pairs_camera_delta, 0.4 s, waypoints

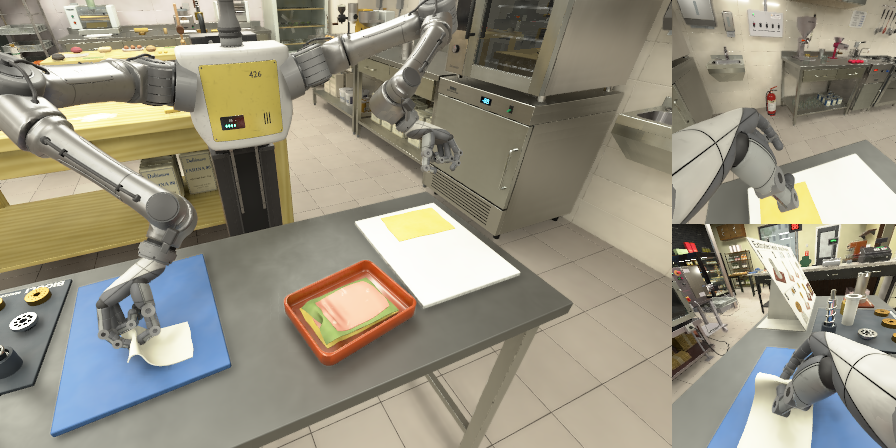R -345 208 593, 27 96 -4, -91 25 -33, 0, tips 18 41 122, 20 59 125, 7 48 75, -11 43 67. L 281 -137 891, 21 98 0, -94 20 -28, 24, tips 15 -23 122, 17 -79 123, 7 -47 81, -11 -43 71. Base. Camera 550, -1 -82 -57

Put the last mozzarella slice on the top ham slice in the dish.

R: position x=+16 y=-68 z=-40 thumb thumb_x=+1 thumb_y=+8 thumb_z=-2 index index_x=+1 index_y=-9 index_z=-4 middle middle_x=+0 middle_y=+0 middle_z=-5 ring ring_x=+0 ring_y=+1 ring_z=-5 | L: position x=+0 y=+0 z=+0 thumb thumb_x=+0 thumb_y=+1 thumb_z=+0 index index_x=+0 index_y=+0 index_z=+0 middle middle_x=+0 middle_y=+0 middle_z=+0 ring ring_x=+0 ring_y=+0 ring_z=+0 | base forward=+0 left=+0 turn_left=+0.0
